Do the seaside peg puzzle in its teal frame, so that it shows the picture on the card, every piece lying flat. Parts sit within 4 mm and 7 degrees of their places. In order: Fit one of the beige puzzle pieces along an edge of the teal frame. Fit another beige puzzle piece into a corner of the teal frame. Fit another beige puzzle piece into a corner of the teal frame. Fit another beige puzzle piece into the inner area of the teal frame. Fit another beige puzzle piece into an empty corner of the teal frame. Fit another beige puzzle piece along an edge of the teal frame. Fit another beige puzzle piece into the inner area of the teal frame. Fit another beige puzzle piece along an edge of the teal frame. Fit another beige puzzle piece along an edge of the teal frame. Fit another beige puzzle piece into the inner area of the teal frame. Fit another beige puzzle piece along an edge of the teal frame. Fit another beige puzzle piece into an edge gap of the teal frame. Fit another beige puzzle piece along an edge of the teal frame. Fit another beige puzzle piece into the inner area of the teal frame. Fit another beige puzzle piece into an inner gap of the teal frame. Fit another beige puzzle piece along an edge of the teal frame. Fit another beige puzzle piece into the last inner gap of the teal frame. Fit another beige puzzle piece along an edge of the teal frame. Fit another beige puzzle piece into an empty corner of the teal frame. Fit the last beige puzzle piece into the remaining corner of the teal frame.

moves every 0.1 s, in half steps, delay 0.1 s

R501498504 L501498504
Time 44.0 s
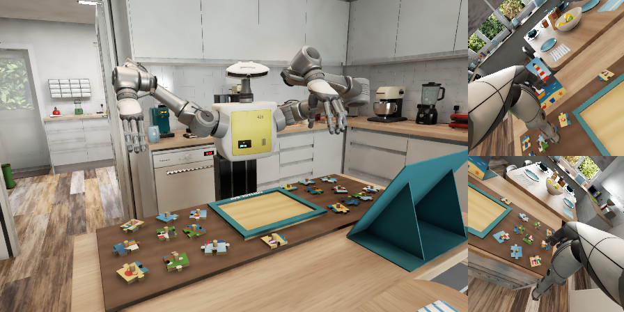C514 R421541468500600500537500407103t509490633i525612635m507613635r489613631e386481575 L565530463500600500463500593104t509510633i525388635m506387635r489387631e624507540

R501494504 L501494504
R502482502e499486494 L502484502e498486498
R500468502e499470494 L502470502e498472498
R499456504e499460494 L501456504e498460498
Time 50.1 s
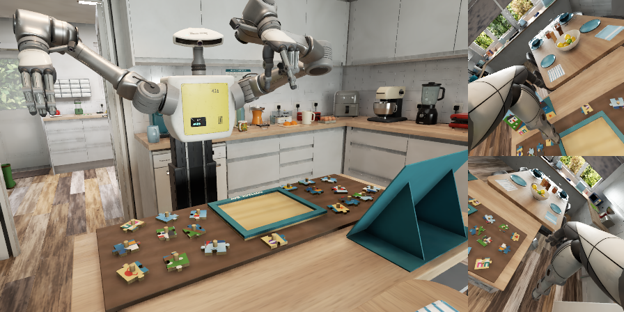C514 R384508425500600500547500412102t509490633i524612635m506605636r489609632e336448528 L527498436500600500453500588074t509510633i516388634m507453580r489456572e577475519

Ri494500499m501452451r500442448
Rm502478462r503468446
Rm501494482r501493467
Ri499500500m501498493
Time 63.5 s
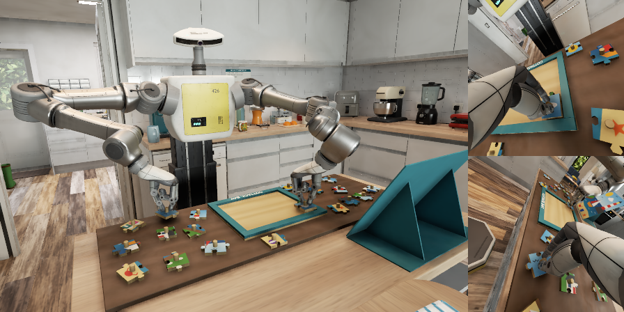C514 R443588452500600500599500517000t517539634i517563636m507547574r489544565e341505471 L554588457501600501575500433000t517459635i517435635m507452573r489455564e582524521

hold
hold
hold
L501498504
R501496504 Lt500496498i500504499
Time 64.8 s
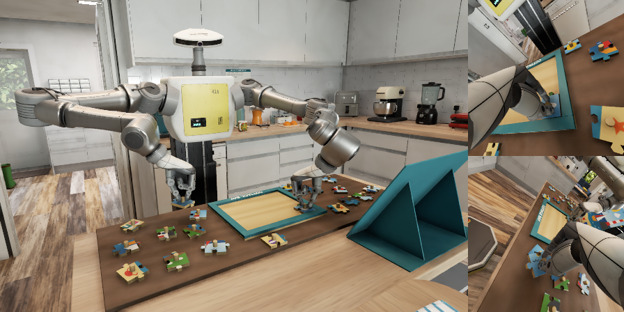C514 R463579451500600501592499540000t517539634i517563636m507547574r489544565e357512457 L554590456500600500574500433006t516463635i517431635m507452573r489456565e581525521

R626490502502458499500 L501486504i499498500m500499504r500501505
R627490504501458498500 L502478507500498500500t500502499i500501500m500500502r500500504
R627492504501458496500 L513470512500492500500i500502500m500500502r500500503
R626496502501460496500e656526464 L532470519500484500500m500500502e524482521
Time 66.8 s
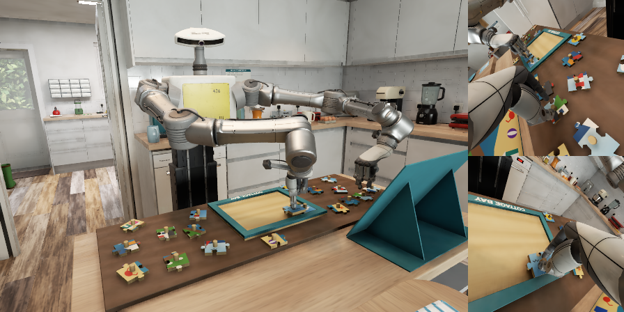C514 R543587450502600507524493597000t517540634i517563636m507547574r489544565e459526453 L613586483500600500594500534011t515468634i517430636m507453580r489456571e610518568

L496498501
R496498501
R496498501 L496498501
R494498500 L494496498
L492496498
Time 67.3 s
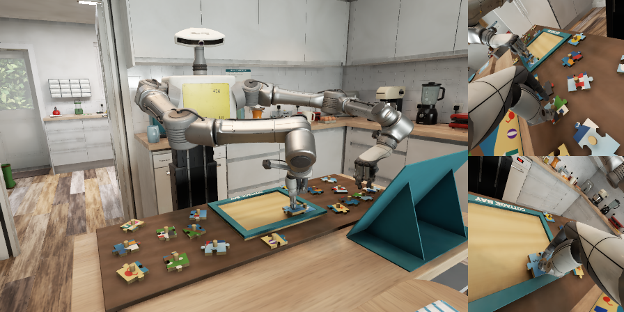C514 R543587450502600507524493597000t517540634i517563636m507547574r489544565e459527453 L613586482500600500594500534011t515468634i517430636m507453580r489456571e610518568

Rt501505499i501494498m500500499
hold
hold
R495500505 L498512501
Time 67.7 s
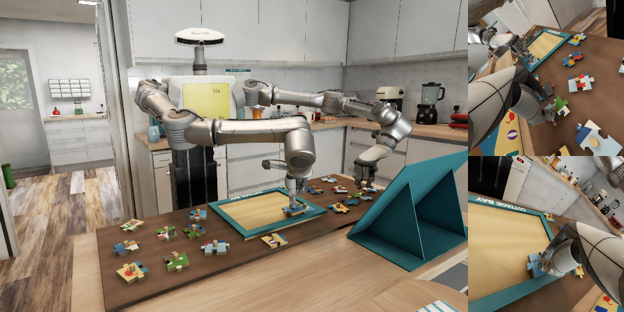C514 R542587450502600507524493597000t517539635i517563636m507547573r489544565e459527453 L612586482500600500594500534011t515468634i517430636m507453580r489456571e610518568

R493502504498502499500 L498526501
R493502502 L498526501
R496502501 L498518501i500502500
R497506503 L497512503t500496500i500505500
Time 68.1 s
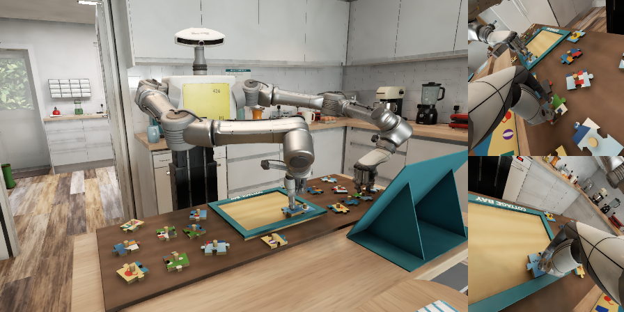C514 R542588450502600506525494597000t517539635i517563636m507547573r489544565e457527453 L612590482500600500594500534011t515468634i517430636m507453580r489456571e610521567

R497508503 L497506503i500505500
L498500501i500506500
R496500501 Lt501497500i501506500
Lt501497501i501506500
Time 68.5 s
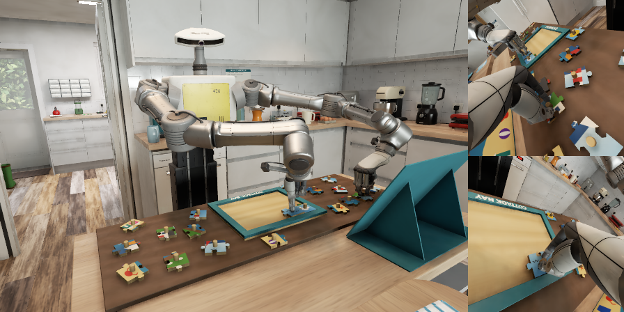C514 R542589450502600506525494597000t517539635i517563636m507547573r489544565e458528453 L613592482500600500594500534004t516465634i517436636m507453580r489456571e609521567

Li501506500
Lt500498499i500504498
Lt501495498i501505498m500500497r500500498
L496494501r500500497
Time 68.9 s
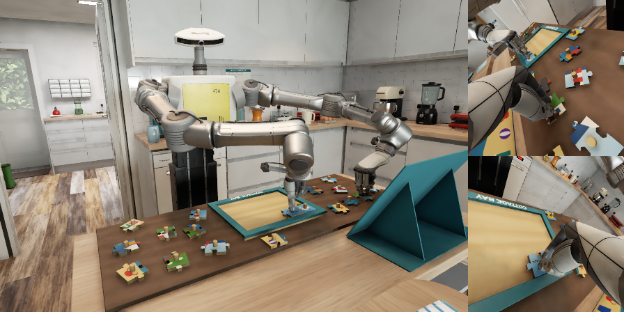C514 R542590450502600506525494597000t517539635i517563636m507547573r489544565e458528453 L612592482500600500594500534002t516465635i517440636m507453580r489456571e609521567

L496488501t501491498i501507499m500500496r500500497
L498478501m500500497r500500497
L498474501
L498482501i501509497m500500497r500499497
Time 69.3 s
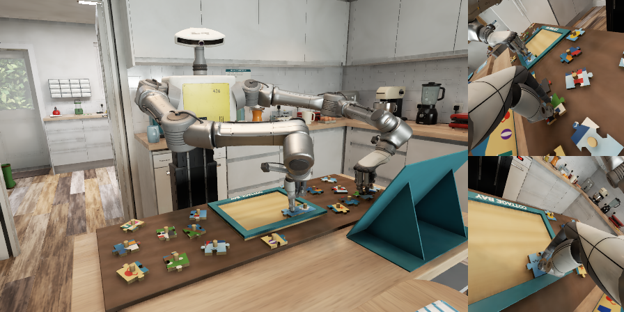C514 R542590450502600506525494597000t517539635i517563636m507547573r489544565e458528453 L612589482500600500594500534001t516463634i517439637m507452575r489456567e610520568

hold
hold
hold
hold
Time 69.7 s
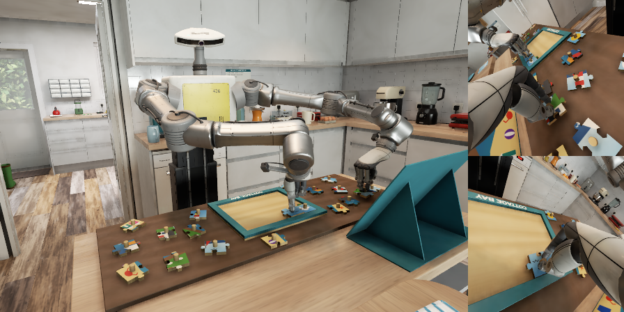C514 R542590450502600506525494597000t517539635i517563636m507547573r489544565e458528453 L612588482500600500594500534001t516463634i517440636m507452573r489455565e610519568

hold
R497498503 L497496503
hold
L498496501
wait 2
R497502503498500501500t501505499i500496499
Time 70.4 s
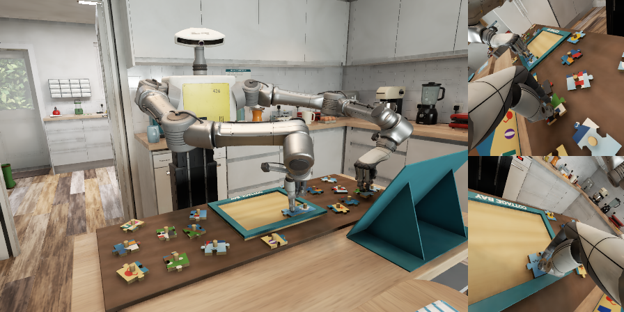C514 R542590450502600506525494597000t517539635i517563636m507547573r489544565e458528453 L613588482500600500594500534001t516463634i517440636m507452573r489455565e610519568

R497506503495500503500t500502500i500499500 L496494501
R497508503t500499500i500501500 L496484501
R497504503 L496472501
R497500503498500499500t500498500i500501500 L486464498
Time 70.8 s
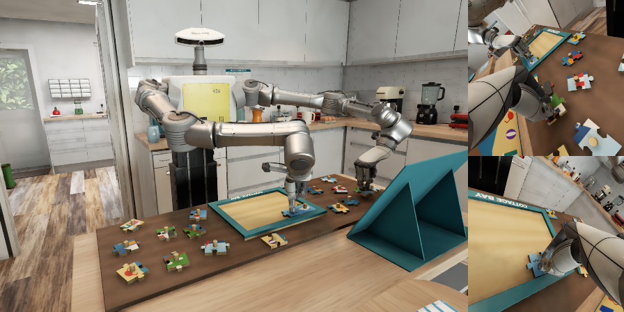C514 R542591451501600504525496597001t516538635i517564636m507547573r489544565e458528453 L612585482500600500594500534001t516463634i517440636m507452573r489455565e610518568

R498494501i500501500 L469462494e501480496
R496492501t500496500i500503500 L438468484498500501500e502484494
R496490501t499493500i499506500m500500502r500500502 L407476476e500494494
R496484501t499495500r500499504 L389484475499500504500e497504487
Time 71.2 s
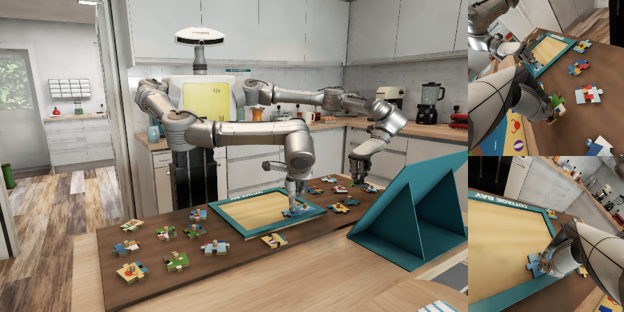C514 R542590451501600503525497597006t516534635i517567636m507547573r489544565e458528453 L601579479500600499594501534001t516463634i517440636m507452573r489455565e611515569

R494474500i499503500m500501504r500499505 L385484472e494506476
R482470504t500500499m500500502 L386490470499500504500e492506469
R464470503500498500500m500500502r500500502 L386494470497500503500
R427474504500494500500m500500502r500500501 L385498472497500505500
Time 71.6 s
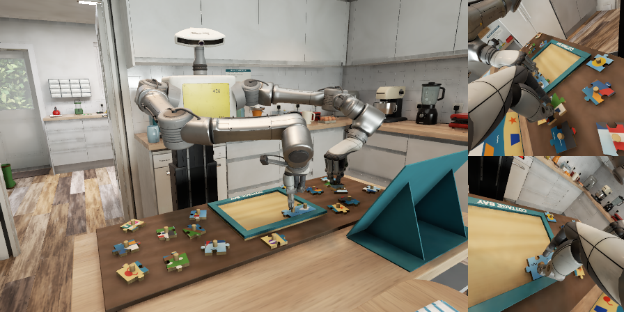C514 R539585451501600503525497597010t516532634i516570636m507548577r490543570e453526450 L577577473498600499594503534001t516463634i517440636m507452573r489455565e610515565

R393480507500490500500m500500502r500500501e399500461 L383500472
R372486508500490500500m499500502e383500463 L384502470499500504500
R366490508500490500500m499500502e381498471 L384506470499500504500
R367496509499488502500 L389512473497502503500
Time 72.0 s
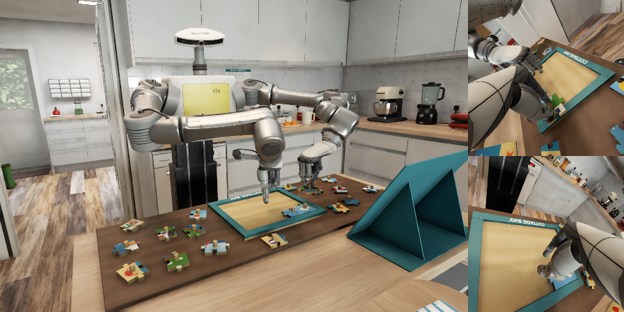C514 R515581452501600501518499598010t516532634i516570636m507547579r489543571e428525442 L553578466495600498594505534001t516463634i517440636m507452573r489455565e606518555

R367502509499488502500m500500501 L399514476497502503500e474520448
R369506509501488502500 L428516483
R367510509501488502500 L455522490
R372512508499488502500 L480524497
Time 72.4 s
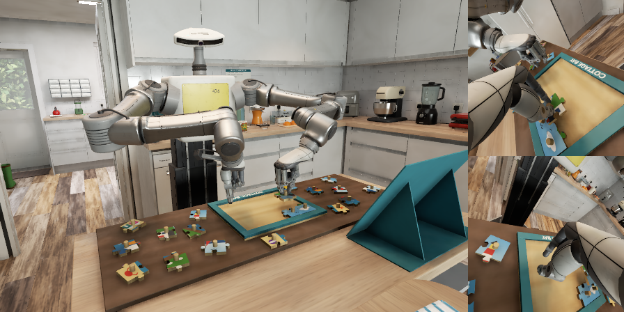C514 R487583454501600500509500600010t516532634i516570636m507547580r489543571e403525442 L536582462494600498594507533001t516463634i517440636m507452573r489455565e602522547

R380514508499490502500e405490515 L494524500
R412512506501492502500 L499518504
R449508505 L501510502
R479504503 L504504501
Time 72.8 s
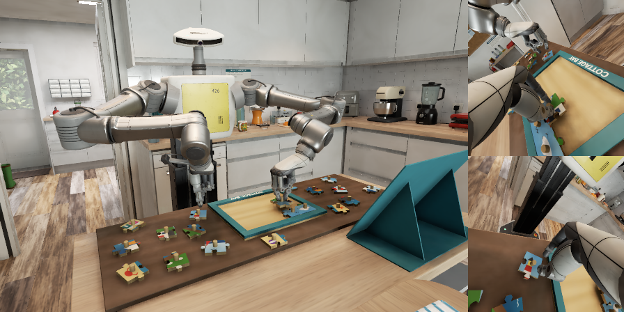C514 R468585455501600500504500600010t516532634i516570636m507547580r489543571e386523445 L535586462493600497594507533001t516463634i517440636m507452573r489455565e601524547

hold
hold
L499498504
hold
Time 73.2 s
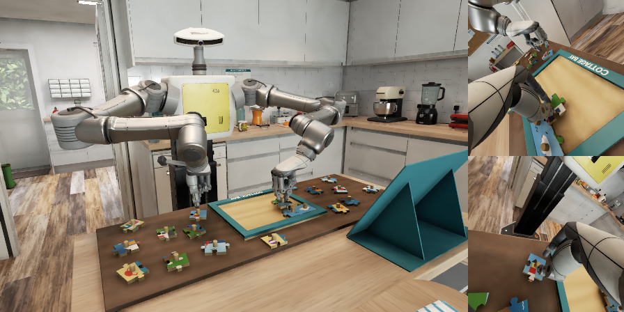C514 R467585455500600500504500600010t516532634i516570636m507547580r489543571e386523445 L536587462493600497594507533001t516463634i517440636m507452573r489455565e601525547

hold
L501498502
R501500502 L501500502
L501500504
hold
